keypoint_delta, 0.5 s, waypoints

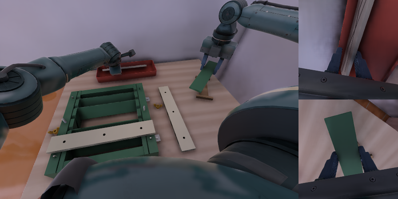R 260 307 459, 0 100 1, 81 0 -58, 45. L -169 363 564, -13 71 69, 15 70 -69, 28. Base. Head -28 48. Camera 398, 0 74 67, 100 0 0

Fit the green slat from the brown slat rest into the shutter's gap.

R472495486483495484472503505 L506460467499503495499505496 B500500500 E500499
